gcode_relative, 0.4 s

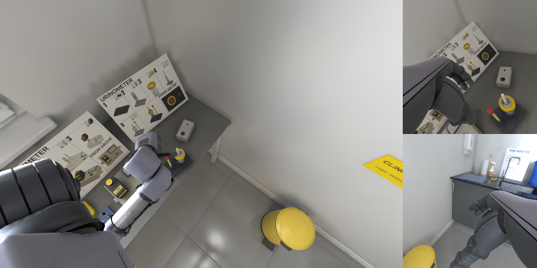R 250 -359 257, 54 1 -84, 31 -93 19, 96, tips 15 -12 123, 26 105 124, 5 106 125, -16 106 122, -40 102 103. L 256 354 298, 15 -2 -99, -33 -94 -3, 50, tips 15 -14 125, 23 -79 125, 5 -80 125, -11 -40 66, -27 -38 59. Base. Head 49 64. Camera 201 47 967, 29 34 -90, 76 -65 0

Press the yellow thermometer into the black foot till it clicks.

M2
